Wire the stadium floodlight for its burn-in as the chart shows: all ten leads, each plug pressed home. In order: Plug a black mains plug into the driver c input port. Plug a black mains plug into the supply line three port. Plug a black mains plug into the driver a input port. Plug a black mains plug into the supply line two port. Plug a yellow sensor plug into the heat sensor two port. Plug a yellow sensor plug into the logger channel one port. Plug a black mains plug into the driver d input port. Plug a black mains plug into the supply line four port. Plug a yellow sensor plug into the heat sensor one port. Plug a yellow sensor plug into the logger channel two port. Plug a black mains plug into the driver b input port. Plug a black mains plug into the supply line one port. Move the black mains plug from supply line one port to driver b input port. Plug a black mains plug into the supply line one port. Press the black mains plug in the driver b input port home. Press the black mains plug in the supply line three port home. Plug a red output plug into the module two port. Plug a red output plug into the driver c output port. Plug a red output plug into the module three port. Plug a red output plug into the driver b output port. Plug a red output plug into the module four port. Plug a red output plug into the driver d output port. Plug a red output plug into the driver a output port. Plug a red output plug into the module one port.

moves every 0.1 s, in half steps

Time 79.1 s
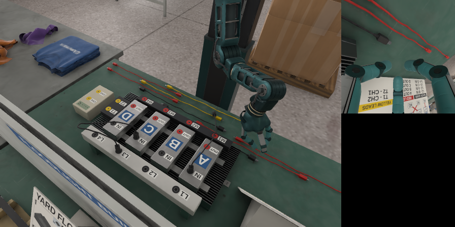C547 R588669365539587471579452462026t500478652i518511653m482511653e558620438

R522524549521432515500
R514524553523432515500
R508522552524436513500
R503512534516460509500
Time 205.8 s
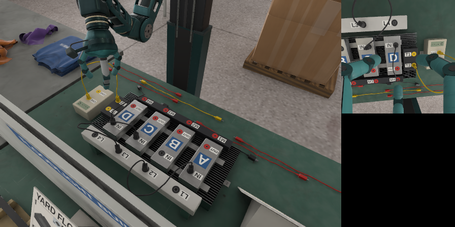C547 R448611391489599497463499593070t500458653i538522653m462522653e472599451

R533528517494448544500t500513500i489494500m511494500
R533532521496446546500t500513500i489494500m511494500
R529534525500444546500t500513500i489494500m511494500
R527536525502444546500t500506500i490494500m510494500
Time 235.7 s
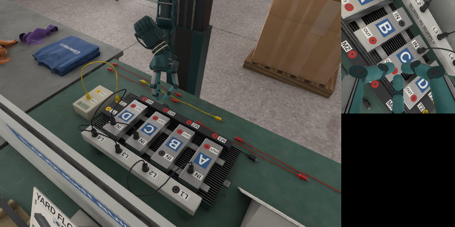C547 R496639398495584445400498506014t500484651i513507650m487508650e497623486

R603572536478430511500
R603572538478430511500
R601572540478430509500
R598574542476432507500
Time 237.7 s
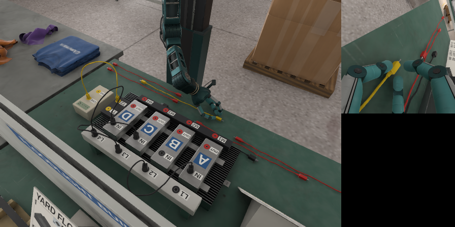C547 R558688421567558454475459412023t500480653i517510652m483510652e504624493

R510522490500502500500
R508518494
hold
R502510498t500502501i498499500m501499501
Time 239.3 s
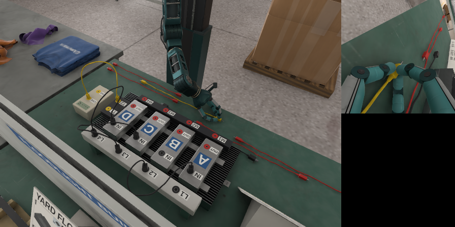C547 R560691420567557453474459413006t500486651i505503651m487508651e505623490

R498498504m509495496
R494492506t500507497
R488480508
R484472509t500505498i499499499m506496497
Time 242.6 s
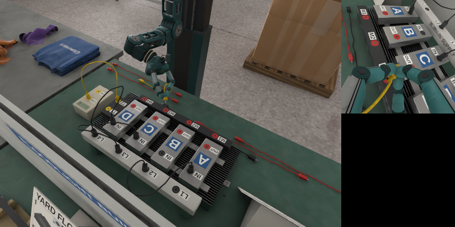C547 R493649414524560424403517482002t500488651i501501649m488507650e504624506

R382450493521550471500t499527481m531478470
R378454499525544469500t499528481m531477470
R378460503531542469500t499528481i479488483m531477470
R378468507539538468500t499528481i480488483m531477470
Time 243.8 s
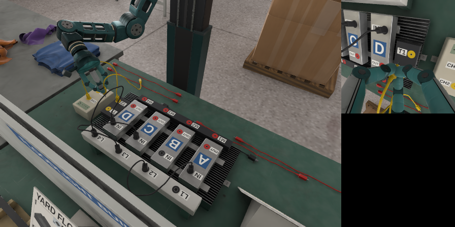C547 R433647415536591478455537582001t500488651i501501649m488507650e460609477

R492574498529518487500t499528479m532476468
R500564502518512493500t499528480i482490486m532476468
R502550502510506498500t499528480m532476468
R502528500t499528480m532476468
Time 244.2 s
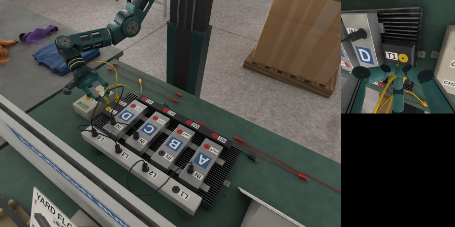C547 R432660415541591489465526590001t500488651i501501649m488507650e457605474

R500510500t499523485i489494493m527478475
Rt499520487i493496496m524480479
Rt499521486m524480478
Rt499522486m524479478
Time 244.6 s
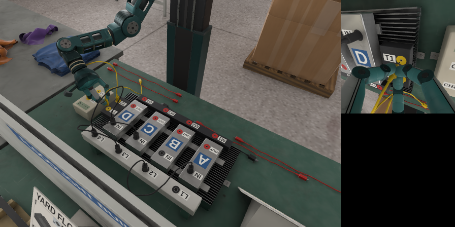C547 R432662415540591489465526590002t500488651i501501650m488507650e458606474

R500500500500500502500t499522486m524479478
R502504498502500508500t499522486m524479478
R504508498505500514500t498522486m524479478
R504510500t498522486m524479478
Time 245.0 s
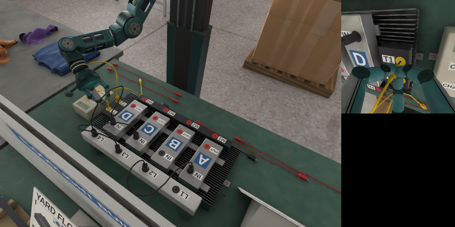C547 R433663415535593491464523590002t500488651i502501650m488507650e460607474

R502510500502500504500t498522486m524479478
R500512500t498522486m524479478
R500512500t498522486i493496496m525479477
Rt498522486m525479477
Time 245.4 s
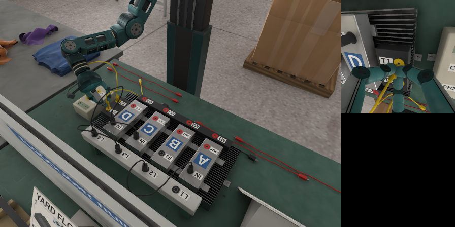C547 R433665415533594492464521591002t500488651i501501650m488507650e460607474

R500506500t498524484i492496495m526478475
Rt498526482i489494493m529477472
Rt498529480i486492490m531475468
Rt498530479i484491489m533475466
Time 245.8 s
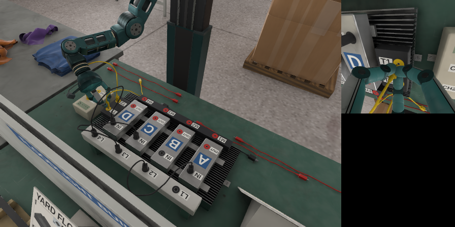C547 R433665415533594491464521591002t500488651i501501649m488507650e460607474

R500506498502500504500t498529479m532475467
R502510498504500506500t498528480i485492489m531475468
R502512498502500506500t498528480m531475468
R502512498502500504500t498528480i486492490m531475468
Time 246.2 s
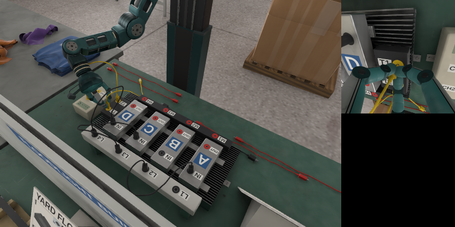C547 R433666415531595493463519591002t500488650i501501649m488507650e461608474

Rt498529479m531475468
R500508500500500502500t498528480m531475468
Rt498528480m531475468
Rt498528480i487493491m531475468
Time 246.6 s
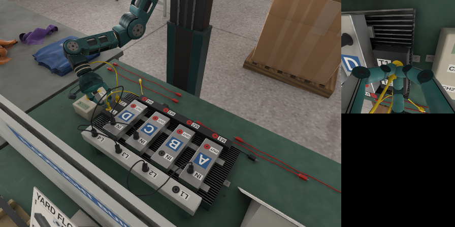C547 R433666415529595492463519591001t500488650i501501649m488507650e462608474

Rt498528480m531475468
R500512500t498528480m531475468
R502516498t498528480m531475468
R502518498t498528480i488493492m531475468
R502520498t498528480m531475468
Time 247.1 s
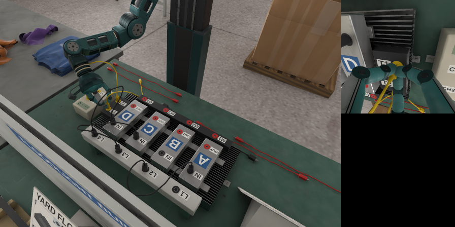C547 R433667415529595492463519591001t500488650i501501649m488507650e462608474

Rt498528480m531475468
Rt498528480i488494493m531475468
Rt498528480i489494493m531474468
Rt498528480m531474467
R502510500t498528480m531474467
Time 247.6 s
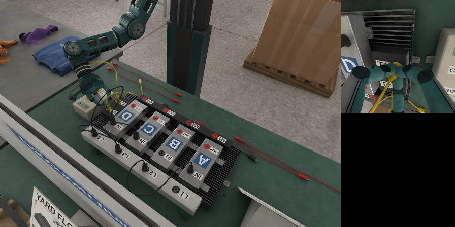C547 R433667415529595492463519591002t500488650i501501649m488507650e462608474

R502504500t498528480i489494493m531474467
R500498500t498528479i489494493m531474467
R500496500t498528479i489494493m531474467
R498494500t498527481i491495494m529475470
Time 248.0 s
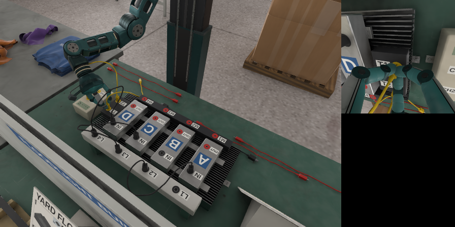C547 R433667415530595493463518591002t500488650i501501650m488507650e462609474

Rt498521487i494497497m523479479
Rt498523485i493496496m525477476
Rt498528481i489494493m531475469
Rt498530478i485492489m533474464
R500496500t498530478m533474465
R500504500t498528480i486492490m531475468
R500512500t498522486i490494493m525479478
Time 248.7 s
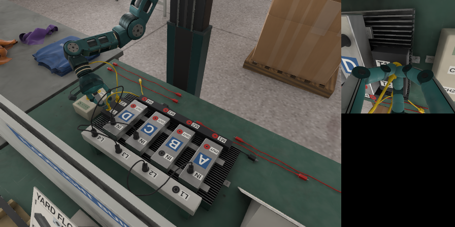C547 R433667415529595493463518591002t500488650i501501649m488507650e462608474

R500508500t499508496i497498498m509492494
R500506500t500499500i501500500m500500501
Rt500499500i501501500m499500500
R502504500t500499500i502501501m499501500
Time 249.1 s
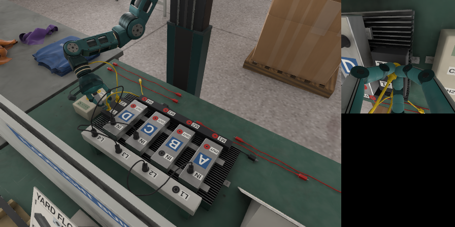C547 R432668414529595492463519591006t500486651i502501650m486508651e462608474

Rt500498499i503502500m499501499
Rt500495500i507504501m496502500
R502502500t500492501i513507502m494503501
Ri513507502
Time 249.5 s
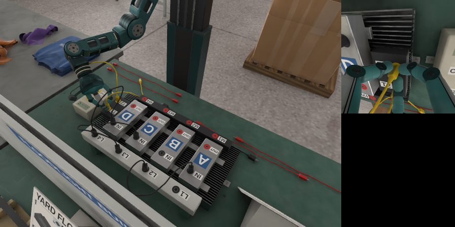C547 R433668414529595493463519591019t500479651i511506651m481511651e462608474

Rt500494501i512507502m494503501
Rt500498501m497502501
Rm500500501
hold
Ri502501500
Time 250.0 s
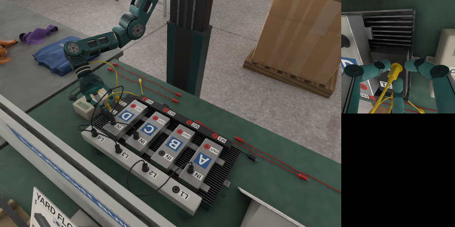C547 R433668414529595493463519591031t500476653i520512652m479512653e462608474

hold
hold
R500494500
R500486500
R500478500
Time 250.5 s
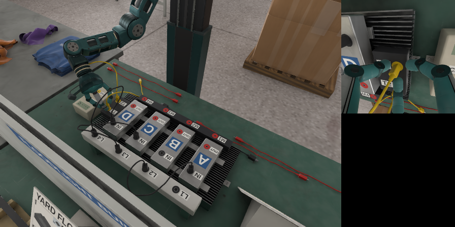C547 R433666414529595493463519591031t500476653i521512652m479512653e462609474

R500472500
R500464500500500502500
R500458500500502504500t500497500i502501501m498501500
R502454502498502508500t500492500i507504501m493504500
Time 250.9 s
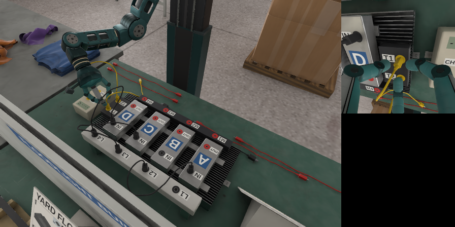C547 R433659414528596492463518591032t500476653i521512652m479512653e463609474

R504450502496500510500t500486500i512507500m488507500
R504446500495500514500t500483500i515509500m485509500
R502442500495502516500t500482500i516509500m484509500
R502440500495502520500t500485500i514508500m485508500
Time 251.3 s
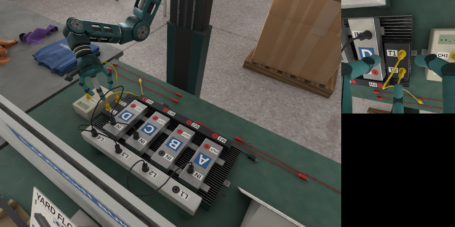C547 R433647415516598488462517591072t500455653i538522653m462522653e466612476

R502438500493502520500
R502438500493502520500
R502438500495502520500
R502438500495500518500
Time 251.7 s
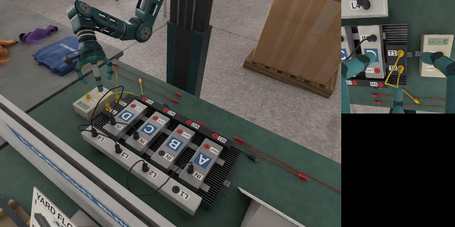C547 R433634415501599483461516591087t500448653i544526653m455526653e469613477

R502438500495500514500
R500440500498500510500
R500442498498500506500
R500448498
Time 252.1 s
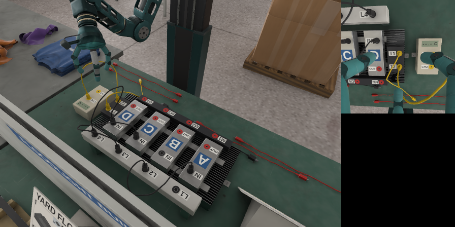C547 R433621414495598481459516590087t500448653i544526653m455526653e467611474

R500452500
R500458500502500500500
R498466500
R500482500
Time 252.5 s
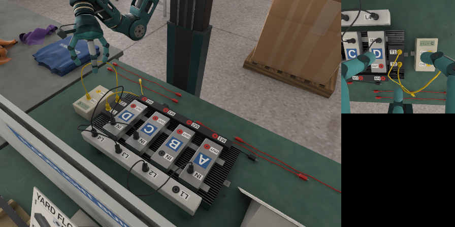C547 R433613414495598481460515590087t500448653i544526653m455526653e463608471

R500494500
hold
hold
R506510498497488514500t500503500i498499500m502499500
R514520497495476530500t500508500i493496500m507496500
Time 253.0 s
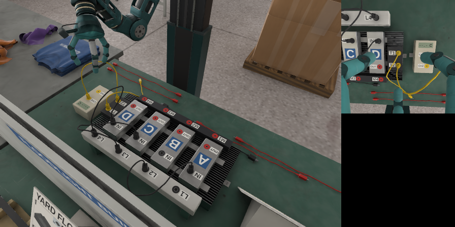C547 R433614414490597480454513588085t500450653i544525653m455526653e464608471

R524528495494464542500t500512500i490494500m510494500
R528532497494456548500t500512500i490494500m510494500
R532536501496450550500t500512500i489494500m511494500
R530538505498450552500t500513500i489494500m511494500
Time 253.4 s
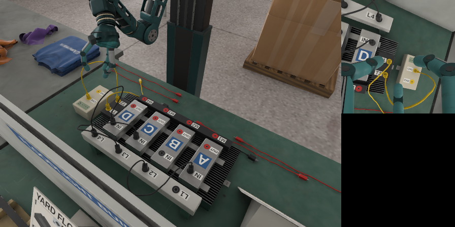C547 R438621414466588469427496568056t500465653i532518653m468519653e475615476

R530536507500448552500t500513500i489494500m511493500
R530534509504446552500t500513500i489494500m512493500
R530530509506446550500t500506500i493496500m507496500
R530526511506446548500t500505499i495497499m506497499
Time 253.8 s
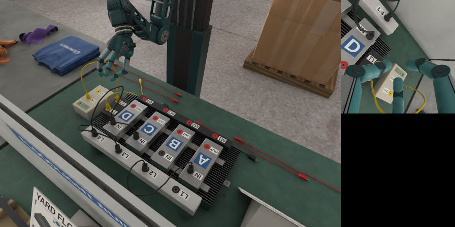C547 R444627415450573454414464536030t500478653i521512653m479512653e488621486

R530522509506446548500t500504499i495497498m505497498
R530518509508444548500t500511496i487493494m513492494
R528516509510444546500t500502499i498499499m503498499
R528514509510444546500t500497501i501501502m498501502
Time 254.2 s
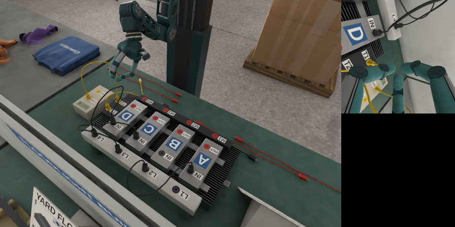C547 R450631417449559437424435500014t500484651i513508650m487507650e496624496

R528512507512442545500m495503503
R530510507514442545500
R530510507514442543500
R530512509514442543500
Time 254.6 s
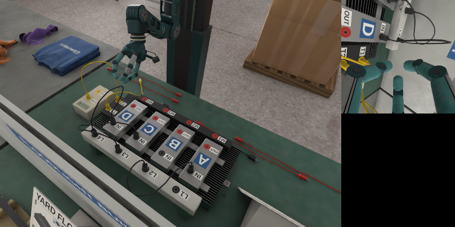C547 R456633418462551423455417468023t500480652i517510653m483510652e501624502

R528512511516442541500
R527514515518440541500
R527516517520440539500
R525518519523440537500
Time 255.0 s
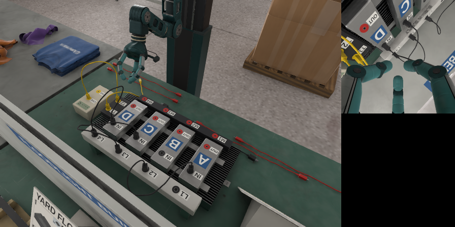C547 R463636421482553417499416446023t500480652i517510653m483510652e504624507

R525520523527440535500
R523524529529440535500
R521526535529440531500
R518528539531442529500
